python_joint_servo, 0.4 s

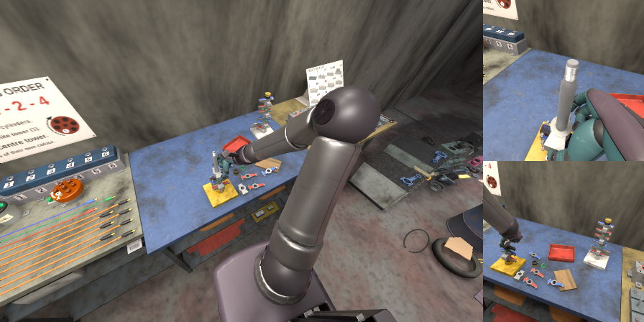R joints 43 32 38 119 68 20 -76, 502 68 1025, -9 49 -87, 98 18 0, 38, tips 14 11 124, 15 84 125, 6 44 70, -10 40 62, -21 39 56. Torso joints 754. Base. Head -19 48. Camera 17 127 1638, 63 -22 -75, -33 -94 0
arm.servo_j([0.748, 0.551, 0.665, 2.073, 1.182, 0.351, -1.321])
arm.gripper.move(0.038)
arm.move_thumb(0.014, 0.011, 0.124)
arm.move_index(0.015, 0.084, 0.125)
arm.move_middle(0.006, 0.044, 0.070)
arm.move_ring(-0.010, 0.040, 0.062)
arm.move_little(-0.021, 0.039, 0.056)
torso.move(0.754)
base.move(0.000, 0.000, 0.000)
head.move(-0.340, 0.843)

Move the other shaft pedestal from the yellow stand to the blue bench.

arm.servo_j([0.692, 0.317, 0.575, 2.027, 1.005, 0.555, -0.986])
arm.gripper.move(0.023)
arm.move_thumb(0.016, 0.037, 0.120)
arm.move_index(0.017, 0.058, 0.121)
arm.move_middle(0.006, 0.044, 0.066)
arm.move_ring(-0.010, 0.041, 0.058)
arm.move_little(-0.021, 0.039, 0.053)
head.move(-0.338, 0.843)
